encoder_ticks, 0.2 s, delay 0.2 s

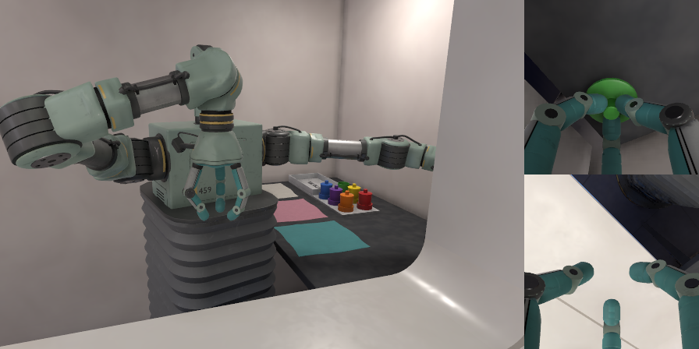R joints 110 34 -76 116 -111 131 130, 382 -131 1169, 0 0 -100, 0 100 0, 40, tips 0 -28 146, 24 14 146, -24 14 146. L joints 87 64 -99 36 -111 94 110, 472 698 920, 4 4 -100, -97 24 -3, 10, tips 0 13 146, 12 -7 146, -11 -7 146. Torso joints 386. Base. Camera 967 -400 1396, -82 51 -24, 53 85 1
3302,2437,1178,3368,785,3537,3523,40,0,-28,146,24,14,146,-24,14,146,3033,2773,925,2463,789,3116,3302,10,0,13,146,12,-7,146,-11,-7,146,386,0,0,2048

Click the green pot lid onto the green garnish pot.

3302,2437,1179,3369,785,3537,3524,39,0,-28,146,24,14,146,-24,14,146,3199,2848,874,2589,681,3250,3280,0,0,0,139,-4,3,137,5,3,136,386,0,0,2048
